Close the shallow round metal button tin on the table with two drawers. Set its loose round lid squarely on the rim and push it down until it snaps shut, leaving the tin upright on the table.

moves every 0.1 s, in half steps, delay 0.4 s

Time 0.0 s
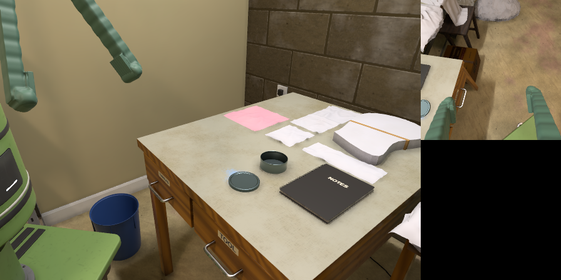C527 R457531348534590473441499419140e349402369

hold
R508508509498498499500
R521520522498496496500
R534534537498492493500
R544546548499488492500
R551552555497486490500
R556556562499484489500
R556558565499484489500
R554558563499484489500
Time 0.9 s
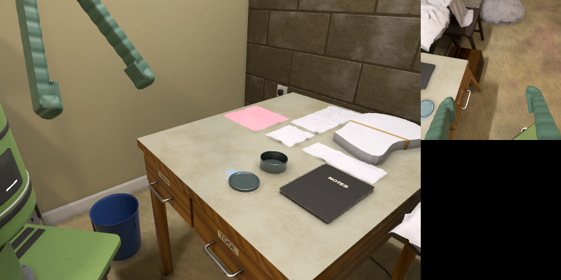C527 R463537354538588473444499417140e356402368

R556556565500484487500
R556556565500484487500
R558556566498482486500
R559556567498482486500
R559556567500484487500
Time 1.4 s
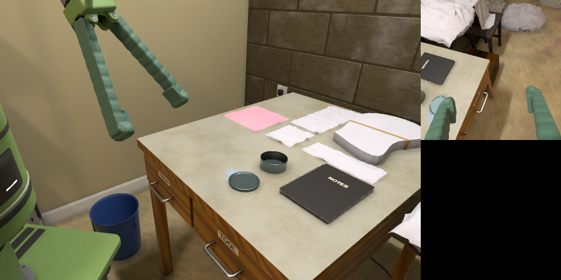C527 R478553370549584476456501410140e381404374

R559556564500484487500
R559556564498482486500
R557560563497482488500
R556564562499484489500
R554566558500484487500
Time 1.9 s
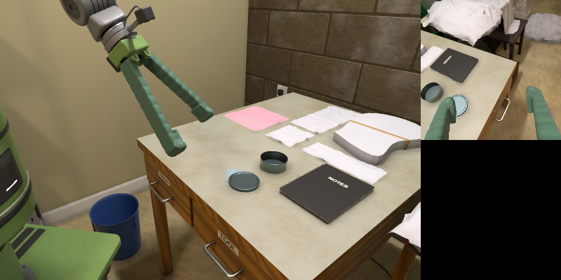C527 R493569388561577482469502405140e406414387

R551570555498482486500
R547574553497482488500
R544572548499484489500
R537566540499486489500
R528554530497488490500
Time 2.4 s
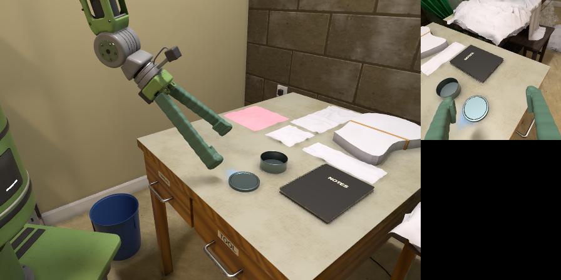C527 R508586405571570489484502401140e426433401

R521540522499492492500
R513526513501494496500
hold
R503500500
hold
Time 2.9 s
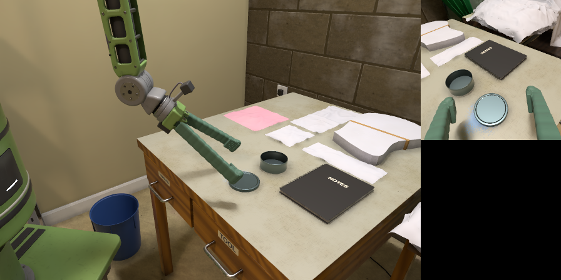C527 R518604416577563496496499400140e440455411

hold
hold
R508508499500500500468
R518518496
R524530496
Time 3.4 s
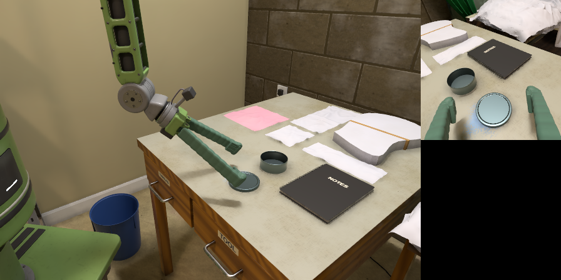C527 R519606417578562498498500400140e442459412

R522536497
R513534500
R504528498
R498520499
R500510500
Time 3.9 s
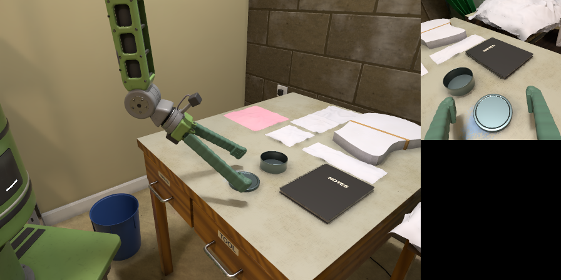C527 R523611416578562498498500400139e445463411

hold
hold
R500500500500500500468
hold
hold
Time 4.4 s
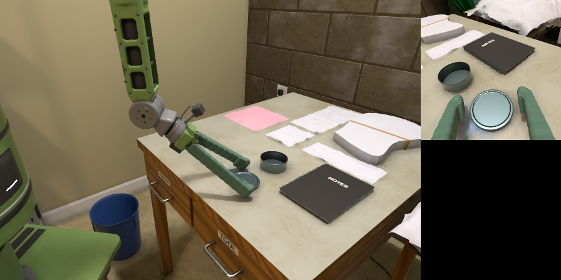C527 R524617416578562498498500400108e448470412

hold
hold
hold
hold
hold
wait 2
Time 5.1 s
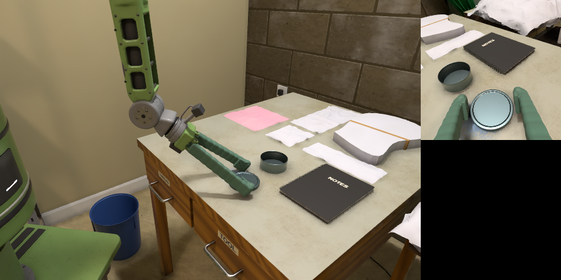C527 R524617416578562498498500400089e448470412

hold
hold
R502488501
R502472504500500497500
R502456507500498497500
R507446513500498497500
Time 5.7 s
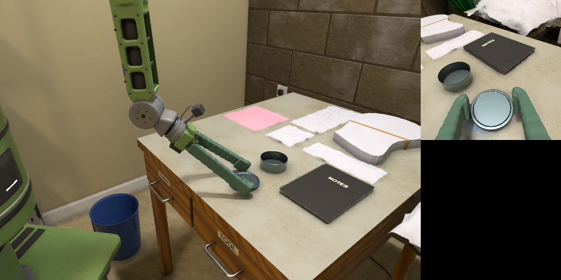C527 R524617416578562498498500400087e448470412

R519452530500498497500
R530464552501498496500
R534482560
R531496555500498497500
R524500544501498496500
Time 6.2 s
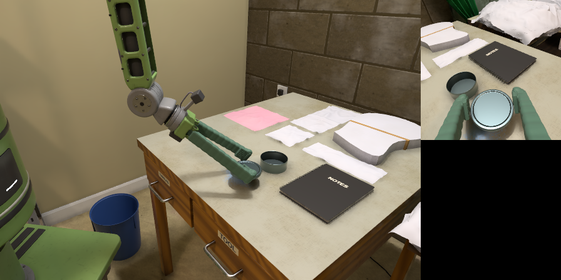C527 R525607418579561499499500400087e445463411

R516500531
R508500516
R502500504
hold
hold
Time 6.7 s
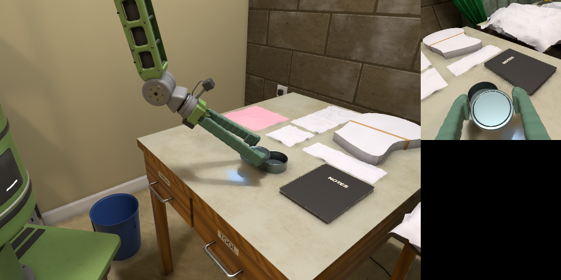C527 R533603432581558500500500400087e442463417

R521504506499500494500
R541510512500500487500
R550512514501500483500
R546510513501498483500
R532512508
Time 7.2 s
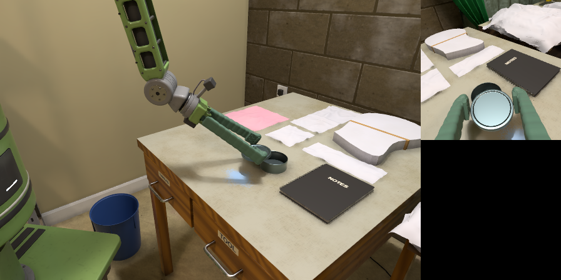C527 R534603434582558501500500400087e441463418

R522514502
R516510500
R513504500499500504500
R510504500500500513500
R506506499501500518500
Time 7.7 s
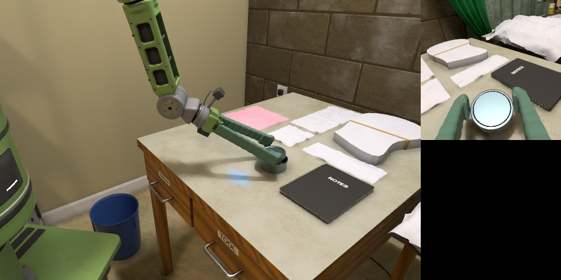C527 R546607436588548501501500400087e446475420

R504508498499500520500
R503508500501500518500
R500504503501500511500
hold
hold
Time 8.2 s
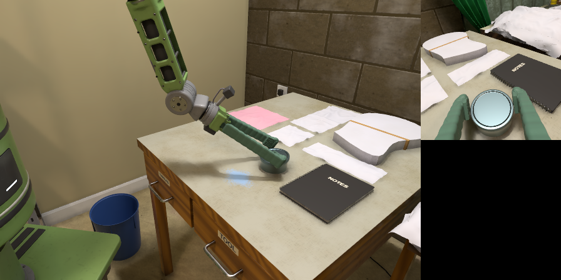C527 R549609436583556501501500400087e447474417

hold
R500510500
R500520500
R498528499
R498534499
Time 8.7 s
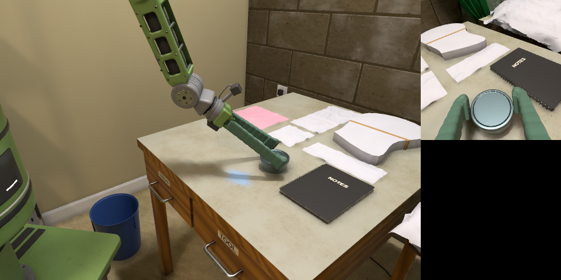C527 R549609436579562501501501400087e447472416

R500534500
hold
R498534499499500504500
hold
R498532499
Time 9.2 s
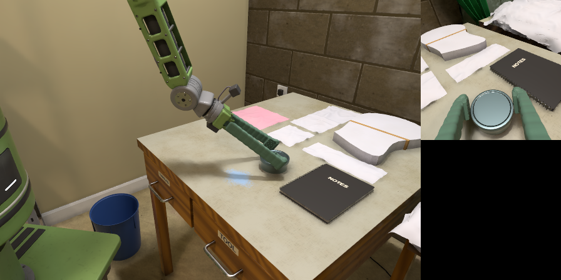C527 R549610436580560501501501400087e447473416

R498530499
R498518499
R498506499
R498494499
R498486499
R500486500
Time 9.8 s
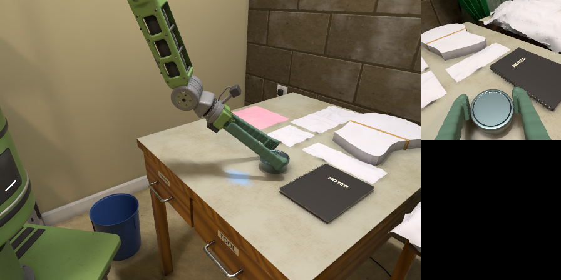C527 R549610437579561501501500400088e447474416

hold
hold
hold
R500504500
R500510500
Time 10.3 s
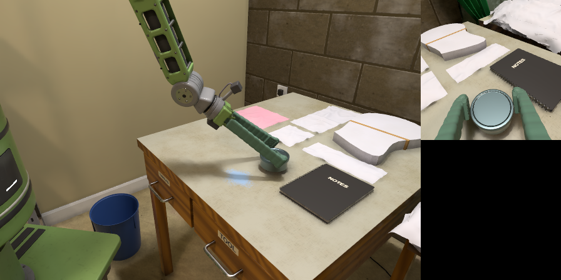C527 R549609436578562501501500400088e446471415

R500510500
R500506500500500500518
hold
hold
hold
hold
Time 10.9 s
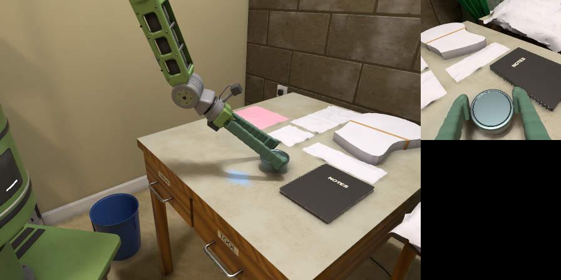C527 R549610436579562501501500400088e447472416

R500502500
hold
hold
R498498499500500500534
R494484501
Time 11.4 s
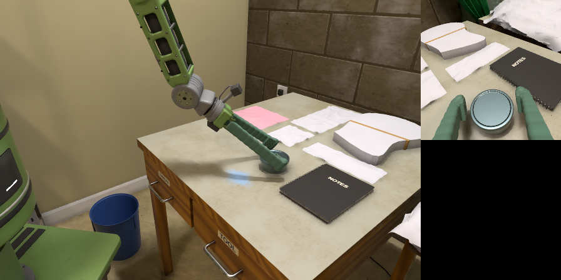C527 R549610436579562501501500400105e447472416

R490466500
R480450499
R469440501
R459430501
R452426500
R453436498
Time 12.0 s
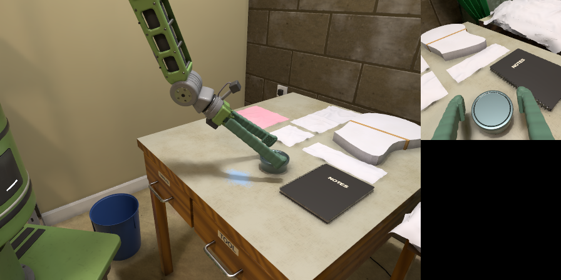C527 R548607436579562501501500400106e445469415

R463452499
R480476499
hold
R500500500
hold
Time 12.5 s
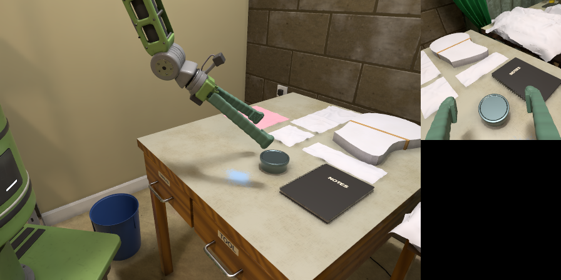C527 R536589436579562501501501400140e436450414

hold
hold
hold
hold
hold
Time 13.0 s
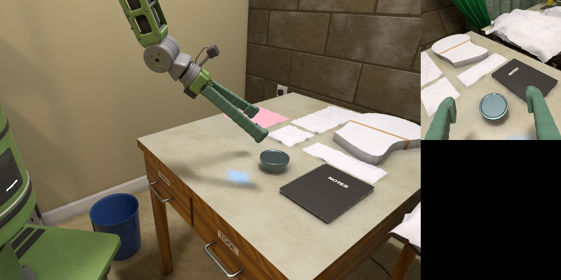C527 R534585436579562501501500400140e433447414

hold
hold
hold
hold
hold
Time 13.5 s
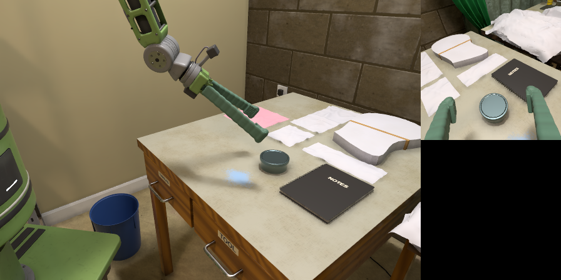C527 R534585436579562501501500400140e433447414

hold
hold
hold
hold
hold
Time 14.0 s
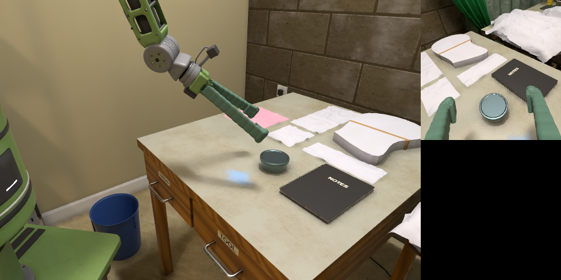C527 R534585436579562501501500400140e433447414

done
